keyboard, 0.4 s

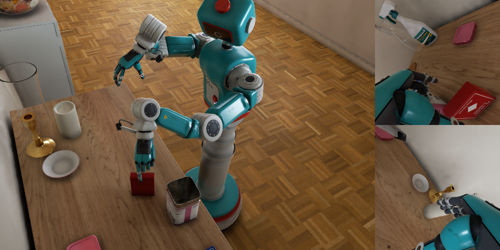R -134 521 718, 0 100 0, -88 0 -48, 63, tips 10 -8 81, 14 69 82, 3 70 83, -8 70 80, -19 69 68. L -80 639 482, 0 100 0, -4 0 100, 42, tips 10 5 82, 10 -66 83, 4 -29 49, -7 -27 44, -14 -25 40. Camera 763, 5 70 72, 100 -7 0

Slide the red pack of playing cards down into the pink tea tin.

L> f34 w1 x20 thumb 1 -4 0 index 1 8 0
